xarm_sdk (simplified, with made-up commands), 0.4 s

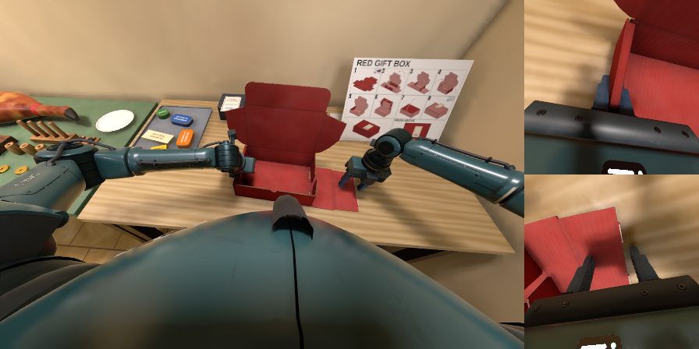R 459 -259 15, 1 9 -100, -4 -99 -9, 57. L 483 126 25, 52 -2 -85, -4 -100 0, 9. Base. Head 7 55. Camera 100 9 533, 58 7 -81, 12 -99 0
right.set_servo_cartesian([458.6, -259.2, 15.5, -174.7, -0.3, -2.6])
right.set_gripper_position(437)
left.set_servo_cartesian([482.6, 126.4, 25.0, 180.0, -31.3, -2.2])
left.set_gripper_position(72)
base.move(0.0, 0.0, 0.0)
head.move(7.0, 54.6)

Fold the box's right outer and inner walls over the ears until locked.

right.set_servo_cartesian([459.7, -243.1, 15.7, -173.9, -0.5, -2.4])
right.set_gripper_position(432)
left.set_servo_cartesian([483.4, 125.4, 22.8, 179.9, -32.2, -1.9])
left.set_gripper_position(62)
base.move(0.1, 0.0, 0.0)
